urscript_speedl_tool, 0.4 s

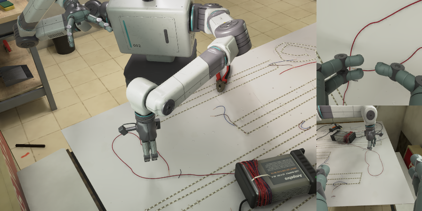R -284 546 1094, 48 37 -79, -86 0 -52, 126, tips 0 -75 146, 12 74 147, -12 74 147. L -90 799 743, -2 100 -5, -19 4 98, 16, tips 0 17 130, 12 -16 130, -12 -16 130. Camera 875, -5 63 78, 100 7 0

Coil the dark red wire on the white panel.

speedl(in_tool([0.000, 0.000, 0.000, 0.00, 0.00, 0.00]), a=5) # right
rq_move(0) # right
set_thumb([0.000, 0.000, 0.000]) # right
set_index([0.000, 0.000, 0.000]) # right
set_middle([0.000, 0.000, 0.000]) # right
speedl(in_tool([-0.021, 0.008, -0.035, 0.07, 0.10, -1.30]), a=5) # left
rq_move(224) # left
set_thumb([0.000, 0.000, 0.000]) # left
set_index([0.000, 0.000, 0.000]) # left
set_middle([0.000, 0.000, 0.000]) # left
